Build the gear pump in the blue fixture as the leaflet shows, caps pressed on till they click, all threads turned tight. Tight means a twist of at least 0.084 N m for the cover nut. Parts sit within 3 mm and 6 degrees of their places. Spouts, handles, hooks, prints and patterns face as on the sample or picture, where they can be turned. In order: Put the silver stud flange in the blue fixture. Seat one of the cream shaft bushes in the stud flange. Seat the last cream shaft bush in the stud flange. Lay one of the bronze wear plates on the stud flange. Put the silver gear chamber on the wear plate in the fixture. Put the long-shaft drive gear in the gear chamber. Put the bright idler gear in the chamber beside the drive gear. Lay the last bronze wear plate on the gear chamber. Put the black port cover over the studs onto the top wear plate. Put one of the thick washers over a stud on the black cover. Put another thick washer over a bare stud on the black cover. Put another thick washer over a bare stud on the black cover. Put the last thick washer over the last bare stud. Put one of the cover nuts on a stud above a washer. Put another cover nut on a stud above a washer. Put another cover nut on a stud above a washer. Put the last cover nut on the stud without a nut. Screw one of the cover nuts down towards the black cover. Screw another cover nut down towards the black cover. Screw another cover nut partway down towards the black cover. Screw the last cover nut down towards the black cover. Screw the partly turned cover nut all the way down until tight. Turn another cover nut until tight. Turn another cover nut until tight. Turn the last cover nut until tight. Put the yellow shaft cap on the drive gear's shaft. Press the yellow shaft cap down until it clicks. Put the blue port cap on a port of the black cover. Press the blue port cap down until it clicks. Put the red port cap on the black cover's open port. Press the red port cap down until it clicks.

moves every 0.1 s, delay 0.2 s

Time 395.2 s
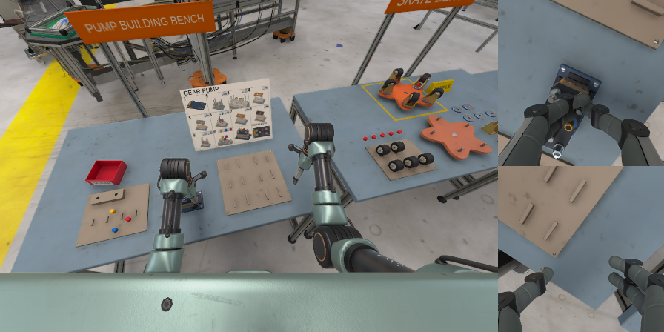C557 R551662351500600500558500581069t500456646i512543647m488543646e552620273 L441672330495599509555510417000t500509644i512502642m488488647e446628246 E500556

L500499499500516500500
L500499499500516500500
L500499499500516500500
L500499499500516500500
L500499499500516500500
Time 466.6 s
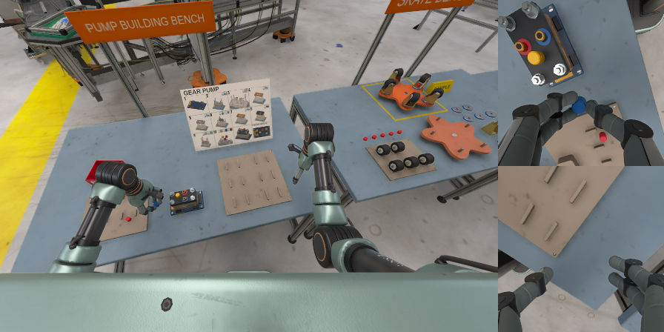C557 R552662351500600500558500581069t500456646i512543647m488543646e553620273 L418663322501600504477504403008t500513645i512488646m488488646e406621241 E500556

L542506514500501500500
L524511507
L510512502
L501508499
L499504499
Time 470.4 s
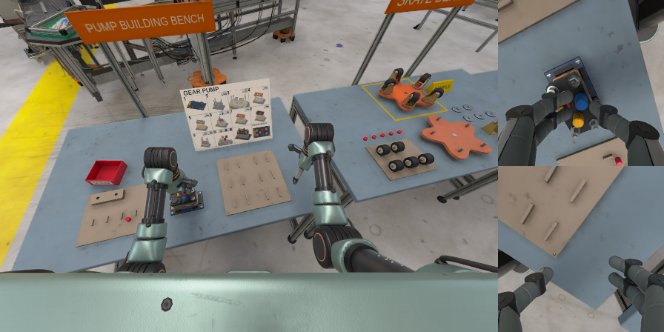C557 R551662351500600500558500581069t500456646i512543647m488543646e553620273 L434666328499600497476497403017t500517646i512483647m488483647e434627253 E500556

Lt500494500i500505500m500505500
Lt500494500i500505500m500505500
Lt500494500i500505500m500505500
Li500506500m500505500
Lt500499500i500502500m500503500
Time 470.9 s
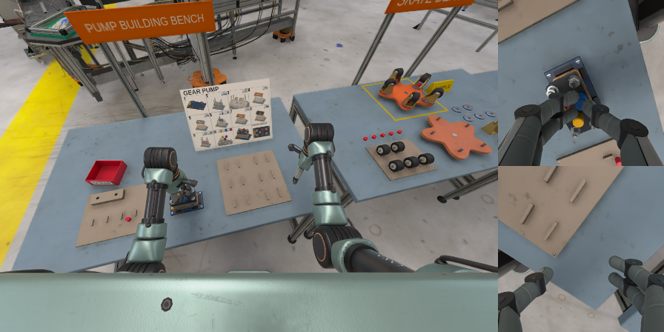C557 R551662351500600500558500581069t500456646i512543647m488543646e553620273 L434665328499600497476497403000t500507646i512491647m488491647e434627252 E500556

L500501499t500496498i500504499m500503499
L500503499t500493496i500506497m500506497
L500505499t500488494i500509496m500509496
L500506499t500491496i500507497m500507497
L500508499t500498500i500501500m500501500
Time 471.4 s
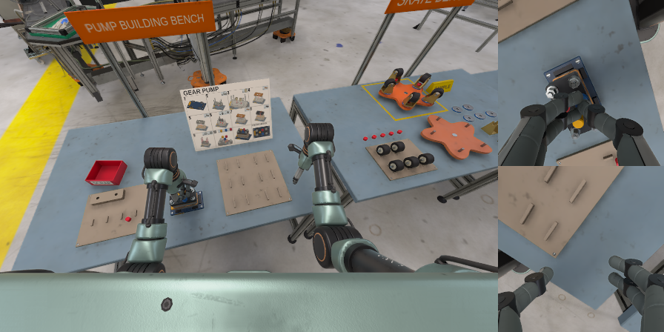C557 R551662351500600500558500581069t500456646i512543647m488543646e553620273 L434666328499600498476497403000t500504645i512495646m488495646e434627252 E500556

L500510498t500499500
L500513498t500495498i500505498m500504499
L500515499t500491495i500509496m500507497
L500516499t500490495i500509495m500508497
hold
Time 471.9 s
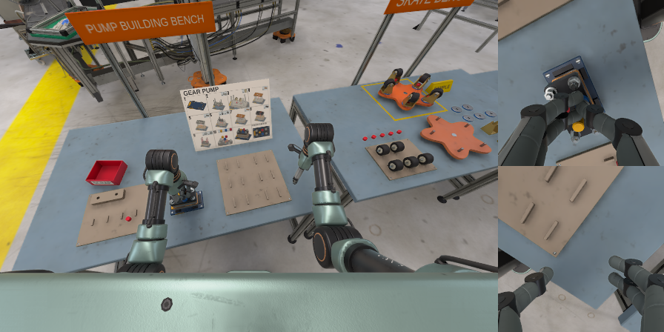C556 R551662352499600501558500581069t500456646i512543647m488543646e552620274 L433668330498600499476498403000t500502644i512496646m488496645e434627254 E500556

hold
L500509499i500507497
L498502498499499499500t500495498i500504498m500504499
L491491496500497499500t500509501i500492501m500492501
L480481493501493499500t500517502i500485501m500485502
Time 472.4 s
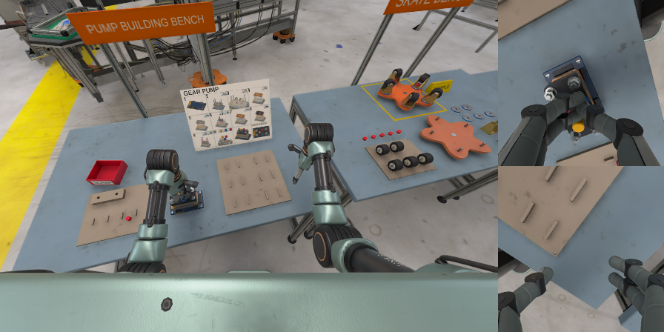C556 R551662352500600500558500581069t500456646i512543647m488543646e552620274 L434668329498600498476498403000t500502643i512497645m488496645e434627253 E500556

L463482488504488499500t500517502i500485501m500486501
L448493483505484499500
L440505481504479499500
L440512483503477499500
L442518485501477500500
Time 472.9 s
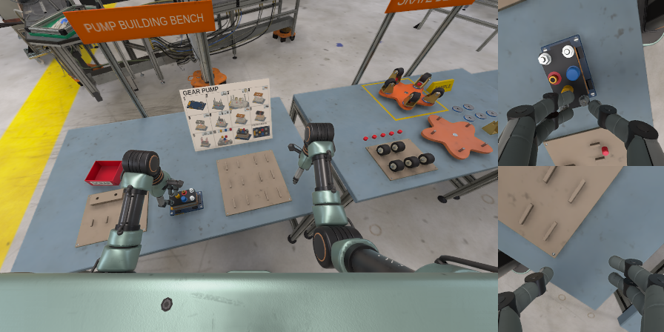C557 R551662351500600500558500581069t500456646i512543647m488543646e552620272 L417663324499600503495503400021t500520646i512482646m488482646e407622243 E500556

L443522485500480500500
L444524485500481500500
L444524484501481500500
L452521486501483500500
L459518487501485500500
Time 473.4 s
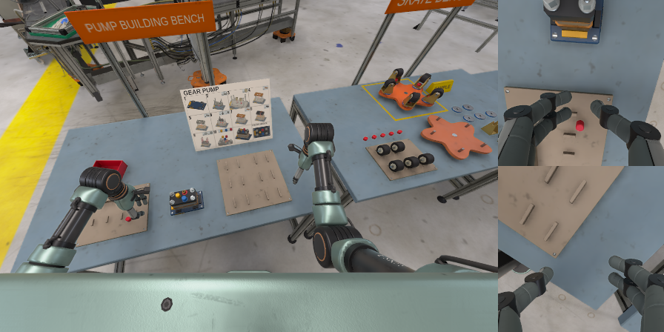C557 R552662351500600500558500581069t500456646i512543647m488543646e553620273 L385675315499600504535504406023t500521646i512480647m488481646e383605234 E500556

L474515492500490501500
L488513495
L498508498500499500500
hold
hold
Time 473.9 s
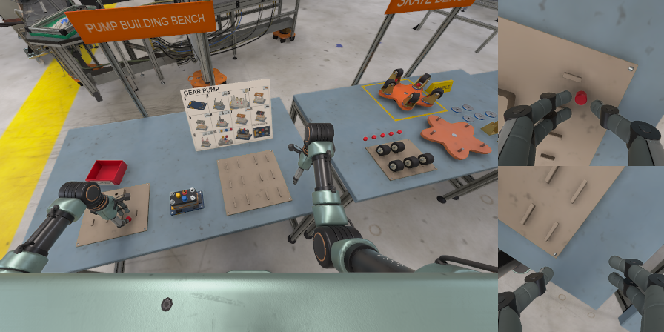C557 R552662351500600500558500581069t500456646i512543647m488543646e553620273 L373683312498600503548504413023t500521646i512480647m488481646e380603233 E500556

hold
L501503499
L501508499
L502510499
L502509499
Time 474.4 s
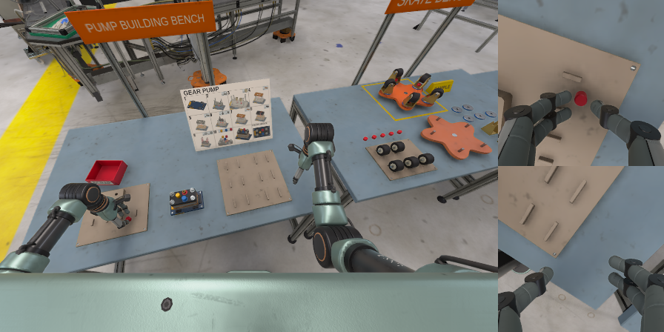C557 R552662351500600500558500581069t500456646i512543647m488543646e553620273 L373685312498600504549504413023t500521646i512480647m488481646e381604234 E500556

L501505499
hold
hold
Lt500495500i500504500m500504500
Li500505500
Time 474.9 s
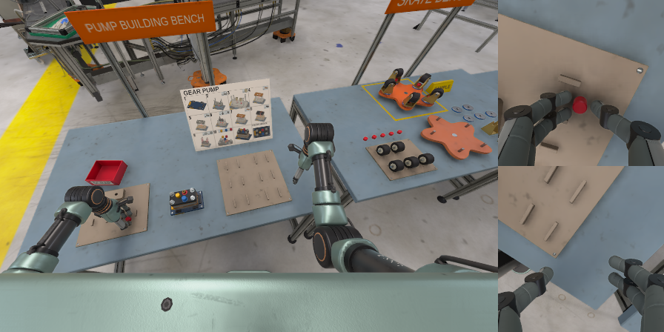C557 R552662351500600500558500581069t500456646i512543647m488543646e553620273 L373688312498600504549504413023t500520646i512480647m488481646e383606234 E500556

Lt500494500i500505500m500504500
Lt500494500i500505500m500505500
Lt500495500i500505500
Lt500499500i500505500m500505500
Lt500496498i500503499m500502499
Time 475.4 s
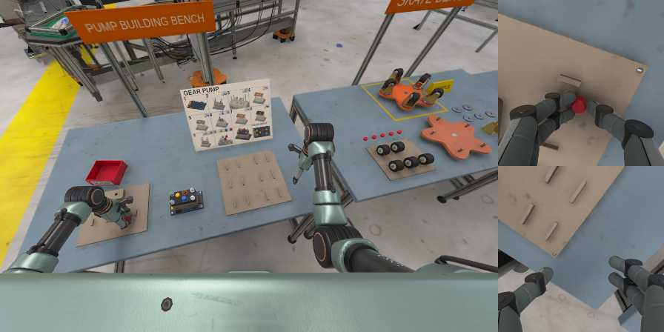C557 R552662351500600500558500581069t500456646i512543647m488543646e553620273 L373688312498600504548504413011t500514646i512487647m488486647e383606234 E500556

Lt500491496i500505498m500505498
Lt500487494i500507496m500507496
Lm500507497
Li500509497m500508497
Lt500489496
hold
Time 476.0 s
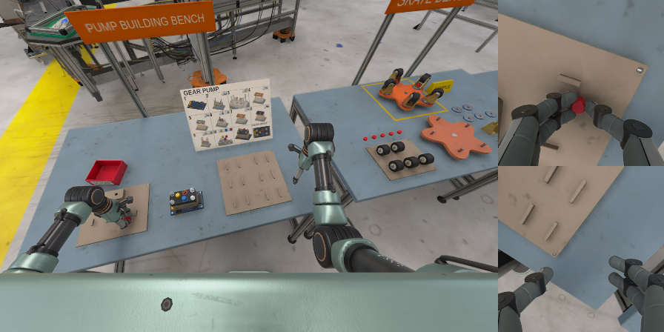C557 R552662351500600500558500581069t500456646i512543647m488543646e553620273 L373688312498600504549504413008t500512645i512487646m488487646e383606234 E500556

L501498499
L501493499
L502486499
L510481503500498501500
L521478507500495500500
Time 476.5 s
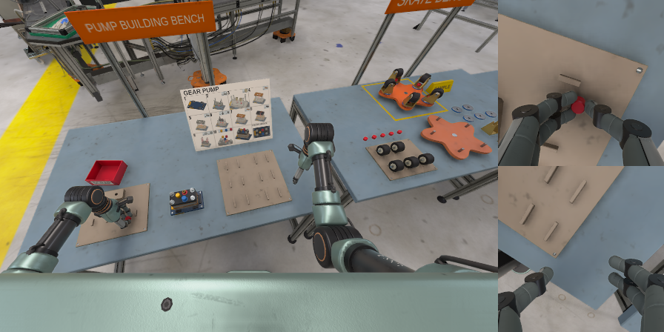C557 R552662351500600500558500581069t500456646i512543647m488543646e553620273 L373686312498600504549504413008t500512645i512487647m488486646e382604234 E500556

L536475513500492500500
L546473518500490500500
L555472521500488500500
L556472521500487500500
L557471521500487500500
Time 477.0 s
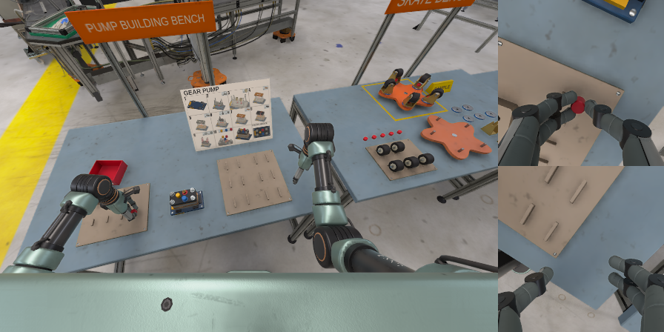C557 R552662351500600500558500581069t500456646i512543647m488543646e553620273 L388675318497600503558504419008t500512645i512487647m488486646e389610238 E500556

L556473521500488500500
L559480522500487500500
L559489522500486500500
L553499520500487500500
L544505517500490500500
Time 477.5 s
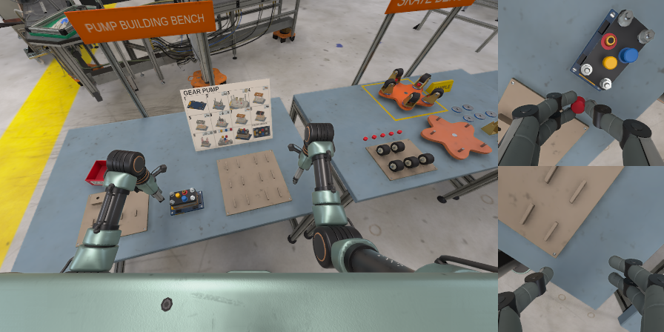C557 R552662351500600500558500581069t500456646i512543647m488543646e553620273 L417663329497600503576504435008t500512645i512487647m488486646e418624252 E500556

L527511509500494500500
L510512503
L501509499
hold
hold
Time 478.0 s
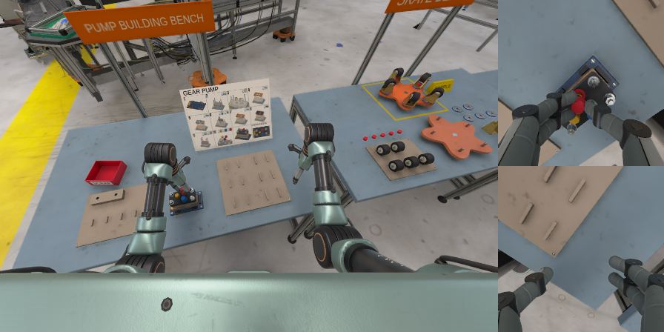C557 R551662351500600500558500581069t500456646i512543647m488543646e552620272 L431667335496600502583504445008t500512645i512487647m488486646e433626256 E500556

hold
hold
L500500499502500500500
L499501499503500501500
L499502498503500501500
